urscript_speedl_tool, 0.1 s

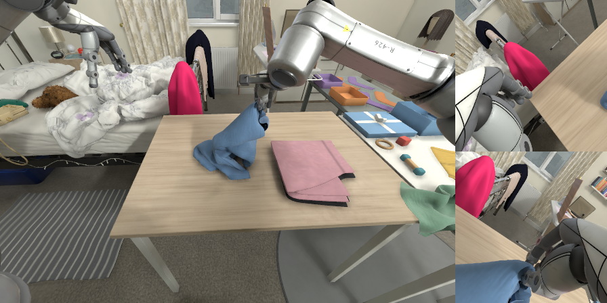R 102 251 511, 0 96 26, -1 -26 96, 0, tips 19 51 132, 24 67 134, 5 56 138, -11 57 132. L -307 151 494, 0 100 0, -16 0 -99, 104, tips 9 10 133, 25 -112 135, 6 -113 135, -11 -113 131. Base. Camera 1257, 0 65 76, 100 0 0

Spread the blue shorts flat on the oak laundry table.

speedl(in_tool([0.036, 0.082, -0.100, -0.37, 0.05, -0.11]), a=5) # right
rq_move(255) # right
set_thumb([0.000, 0.000, 0.000]) # right
set_index([0.000, 0.000, 0.000]) # right
set_middle([0.000, 0.000, 0.000]) # right
set_ring([0.000, 0.000, 0.000]) # right
speedl(in_tool([0.000, 0.000, 0.000, 0.00, 0.00, 0.00]), a=5) # left
rq_move(0) # left
set_thumb([0.000, 0.000, 0.000]) # left
set_index([0.000, 0.000, 0.000]) # left
set_middle([0.000, 0.000, 0.000]) # left
set_ring([0.000, 0.000, 0.000]) # left
set_base([0.000, 0.000, 0.00])
